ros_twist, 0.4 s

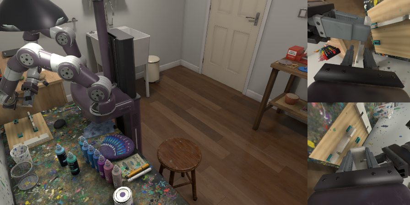R 381 -198 141, 45 57 -69, 28 64 72, 39. L 439 -216 158, -5 -75 -66, 45 57 -69, 31. Base. Camera 324 1054 829, -46 -69 -56, -83 55 0

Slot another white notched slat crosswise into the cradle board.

right_twist: {linear: {x: 0.000, y: 0.000, z: 0.000}, angular: {x: 0.00, y: 0.00, z: 0.00}}
right_gripper: {position: 0.033}
left_twist: {linear: {x: 0.000, y: -0.001, z: -0.001}, angular: {x: 0.01, y: 0.01, z: 0.00}}
left_gripper: {position: 0.000}
cmd_vel: {linear: {x: 0.000, y: 0.000}, angular: {z: 0.000}}
